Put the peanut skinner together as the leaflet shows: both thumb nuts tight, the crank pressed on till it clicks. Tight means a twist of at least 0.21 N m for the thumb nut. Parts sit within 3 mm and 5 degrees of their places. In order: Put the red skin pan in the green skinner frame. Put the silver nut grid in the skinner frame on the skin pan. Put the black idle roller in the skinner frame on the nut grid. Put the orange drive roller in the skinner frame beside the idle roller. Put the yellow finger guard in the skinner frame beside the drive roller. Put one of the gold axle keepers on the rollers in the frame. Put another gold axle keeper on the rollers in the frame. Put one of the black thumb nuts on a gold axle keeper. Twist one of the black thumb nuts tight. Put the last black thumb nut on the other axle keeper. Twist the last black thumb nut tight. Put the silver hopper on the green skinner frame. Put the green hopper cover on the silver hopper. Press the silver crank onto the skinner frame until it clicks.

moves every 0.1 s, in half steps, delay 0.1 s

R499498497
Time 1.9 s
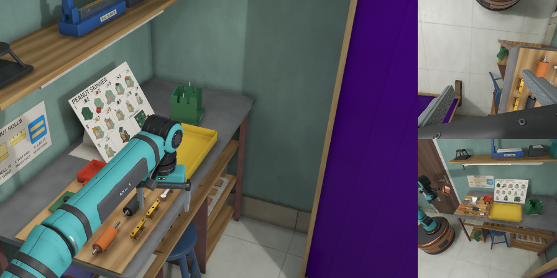C533 R475713498500600500400500505110

B501498500
B505495500
R498498499 B510489500
B516483500
B520476500
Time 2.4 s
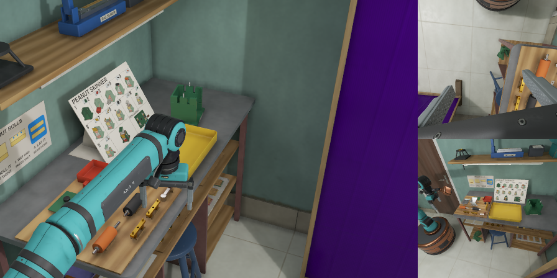C533 R479713501500600500400500505110

B525471500
B530466500
B534461500
B538457500
B541453501
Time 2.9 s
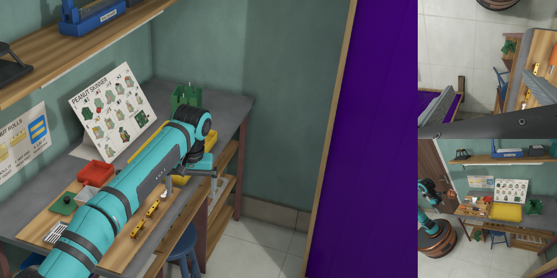C533 R495713514500600500400500505110

B545450501
B547447500
B549445500
B550443500
B551442500
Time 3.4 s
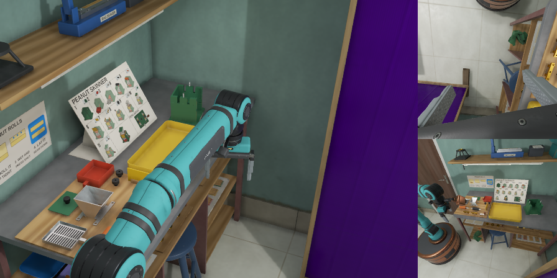C533 R522713536500600500400500505110

B551441500
B551442500
B550443500
B549444500
B547446501
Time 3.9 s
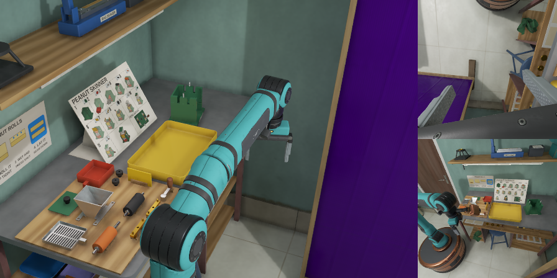C533 R553713560500600500400500505110

B545449501
B541453500
B538457500
B534461500
B531466500
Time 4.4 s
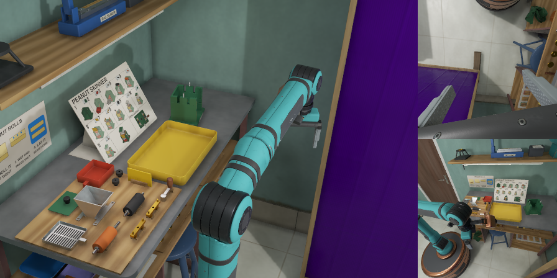C533 R578713580500600500400500505110

B526471500
B521476500
B515482500
B510488500
B505494500
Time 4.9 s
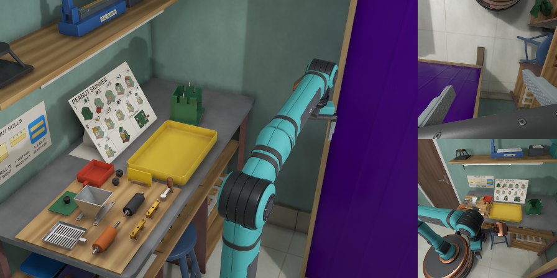C533 R591713590500600500400500505110

hold
hold
hold
hold
R470504501501502498460
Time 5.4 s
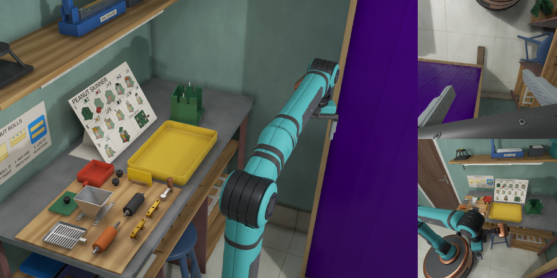C533 R592713591500600500400500505110

R440512503503502499460
R393522509505504498460
R357530513508506497460
R333538517508508497467
R322540516508510497500
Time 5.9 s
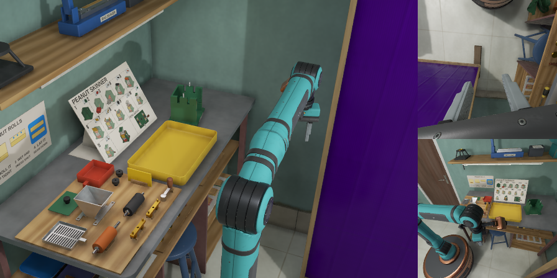C533 R577716593501600502400501507038

R318542516508510497500
R318542516510508498500
R318542516510508498500
R318542516510508498500
R317542518510508498500
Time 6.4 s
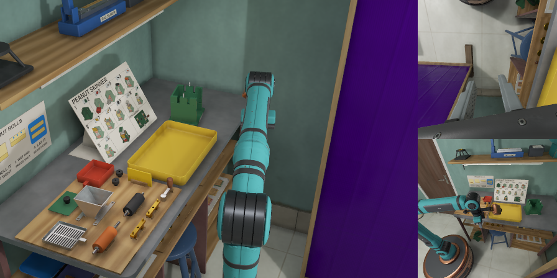C533 R540726595504600508401503514036

R317542518512508499500
R315542517511510501500
R315542517511510501500
R315542517509510500500
R317542518509508500500
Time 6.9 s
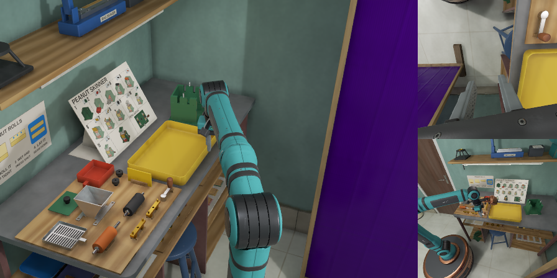C533 R509733598506599513402504519036

R317542518509508500500
R317542518509508500500
R317542518509508500500
R317542518509508500500
R317542518511508501500
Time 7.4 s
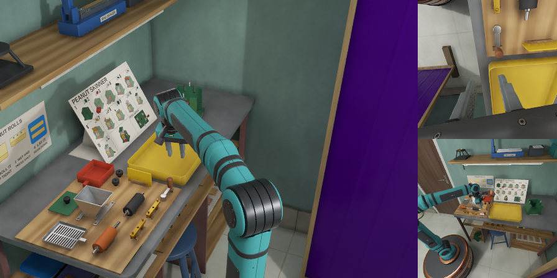C533 R474741601509598518403504525036

R317542518511508501500
R317542518511508501500
R317542518509508500500
R317542518509508500500
R317542518509508500500
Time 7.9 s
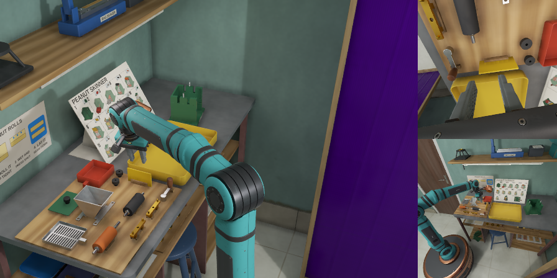C533 R440750604510597524405503530036

R317542518509508500500
R321542518509508500500
R333542517509508500500
R350538514509508500500
R376534511508506502500
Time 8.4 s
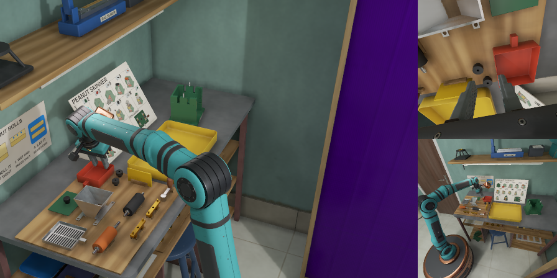C533 R403759607513595530407502536036

R404530508506504501500
R437524504
R463520502
R484514501
hold
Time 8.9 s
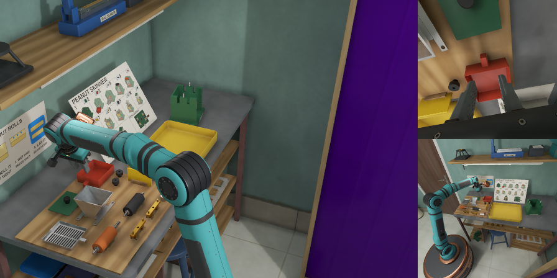C533 R390763608513594532407500538036

hold
R501500498
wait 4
R504494497
hold
hold
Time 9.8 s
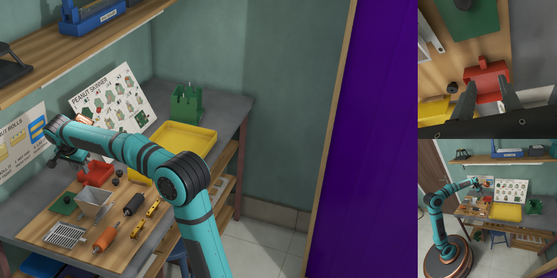C533 R390765608513594532407500538036

hold
hold
R505500498
R509506500
R511518501
R511532501
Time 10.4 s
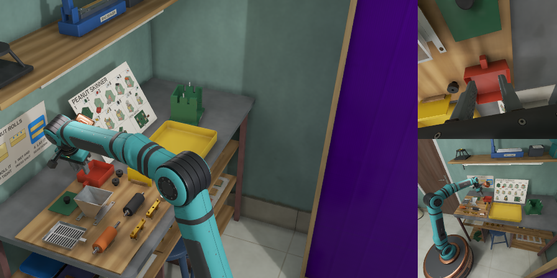C533 R390765608513594532407500538036

R509548500
R507560499
R505566498
R503564499
R503554499
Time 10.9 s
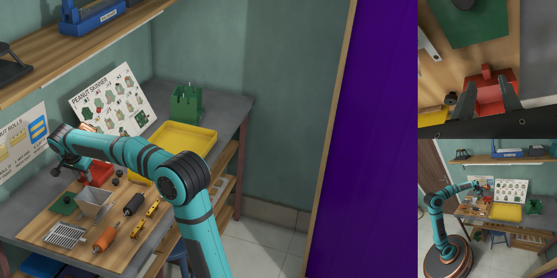C533 R392775608513594532407500538036

R501540498
R501524498
hold
hold
hold
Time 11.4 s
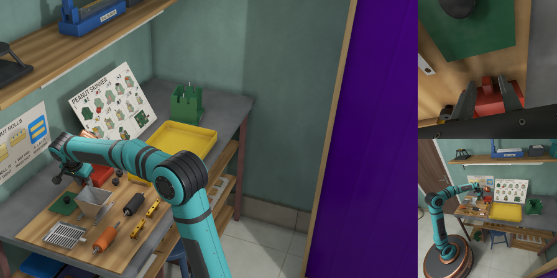C533 R392782608513594532407500538036

hold
R504496497500500500464
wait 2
R501498498
R501482498
R501456498
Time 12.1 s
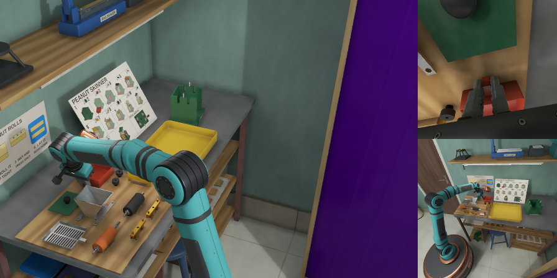C533 R392782608513594532407500538013

R507420499500498500500
R517388502499494502500
R536380509497486501500
R561390517494476499500
R592418526492464498500
